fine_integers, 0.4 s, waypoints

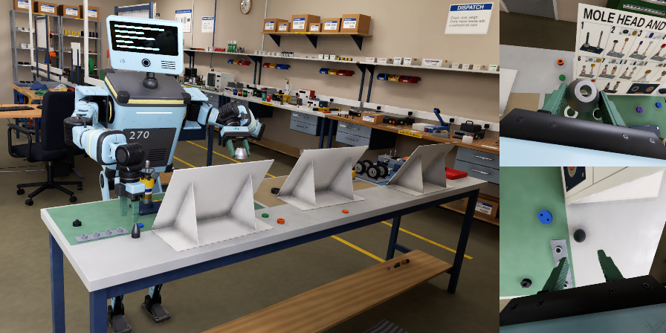R 661 -304 905, 1 -1 -100, 98 19 1, 55. L 570 199 1062, 67 -11 -74, -15 -99 0, 57. Base. Camera 1902 -775 1438, -77 59 -25, 59 80 9
66054,-30411,90531,19917,24116,43,5465,57049,19892,106245,28672,-2202,11139,5732,0,0,0

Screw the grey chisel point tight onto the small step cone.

65491,-27889,87826,19935,24116,53,5465,57008,19873,106331,28666,-2202,11160,4745,-4,-1,0
